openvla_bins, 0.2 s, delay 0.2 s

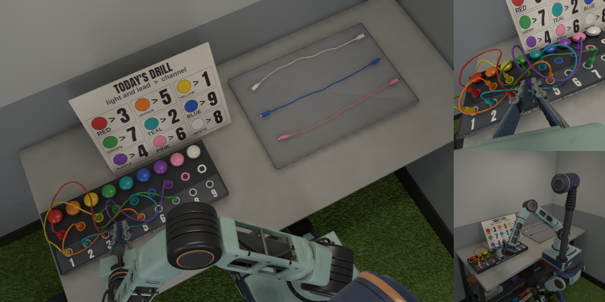R -303 224 1088, -24 -50 83, 95 -29 11, 11. Base. Camera 1178, -1 -35 -94

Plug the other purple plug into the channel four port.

128 131 135 128 128 128 0 128 128 128
